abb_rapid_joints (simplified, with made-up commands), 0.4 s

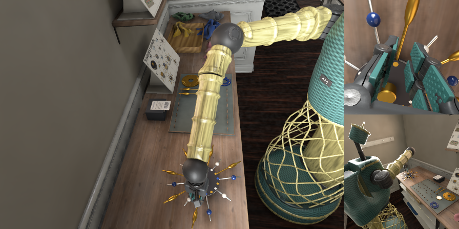R joints 102 -7 49 68 -58 -58 2, 807 219 81, 0 0 -100, 86 -52 0, 22. Torso joints 720. Camera 869 554 966, -4 -68 -73, -97 20 -13
MoveAbsJ [102.2,-7.2,48.7,67.7,-58.4,-57.6,2.1], v10, fine, tool0;
g_MoveTo 22.0;
Set_torso [720.4];

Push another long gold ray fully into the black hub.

MoveAbsJ [107.5,0.5,46.1,80.3,-59.6,-53.2,13.5], v300, fine, tool0;
g_MoveTo 27.0;
